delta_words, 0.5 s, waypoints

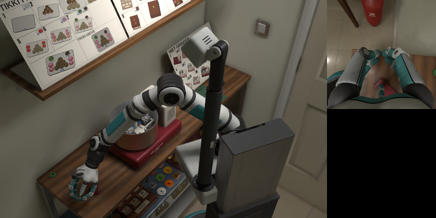R -364 1355 921, -40 77 -50, -16 47 86, 82, tips 0 -16 147, 16 -5 147, 10 13 147, -67 92 132, -16 -5 146. Base. Camera 2286, 0 68 74, 100 0 0

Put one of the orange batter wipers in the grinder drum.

R right 35 near 23 tipaway 0 open 4t500499500i501500501m500500500r498507495l501500501
